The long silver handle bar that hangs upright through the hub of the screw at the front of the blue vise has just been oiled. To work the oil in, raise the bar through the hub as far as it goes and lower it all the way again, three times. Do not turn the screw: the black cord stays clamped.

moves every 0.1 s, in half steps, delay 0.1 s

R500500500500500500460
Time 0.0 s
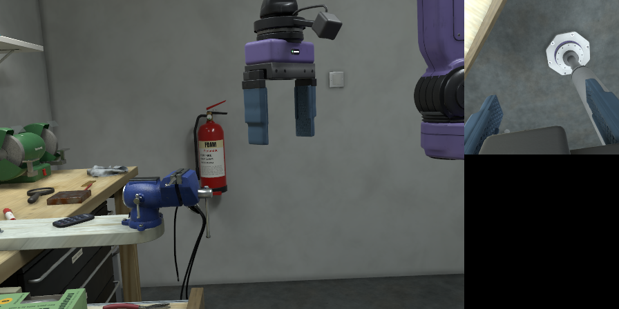C508 R517516397500600500571500570094e577431406

R490508509500504502500
R471520525500512504500
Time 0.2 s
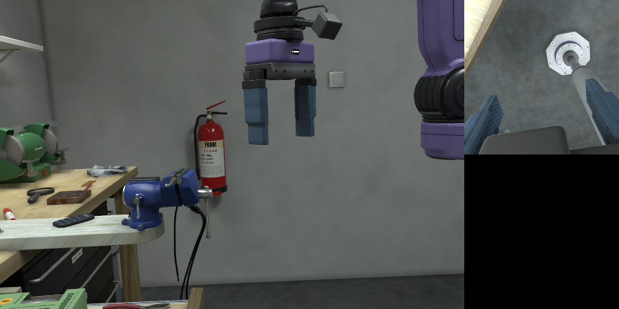C508 R516517397500600500572500570094e577431406

R456534542499518512500
R447548555499520522500
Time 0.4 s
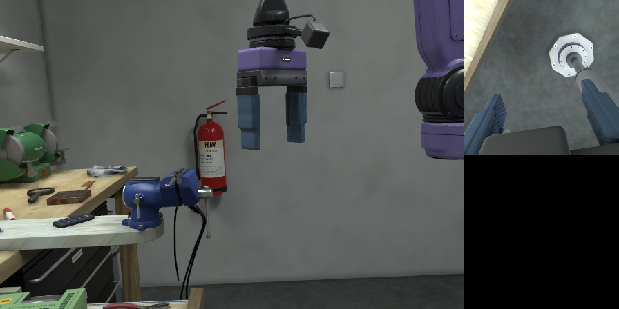C508 R512519401498600500575502566070e574431406

R451558564501522528500
R459560566500522530500
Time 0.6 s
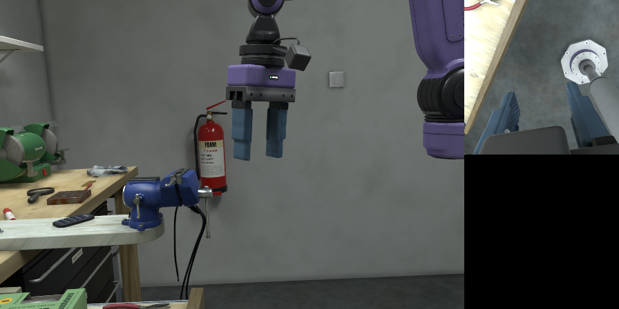C508 R507525407488599500580509560054e570431407

R469560567502520530500
R479562567504520530500
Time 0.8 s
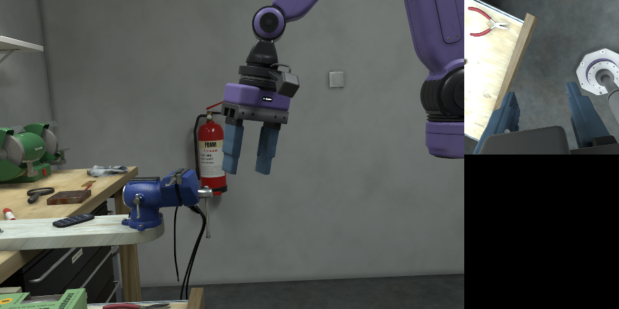C508 R502532415478597501583518553054e567432409

R486564569504520532500
R492564570506518532500
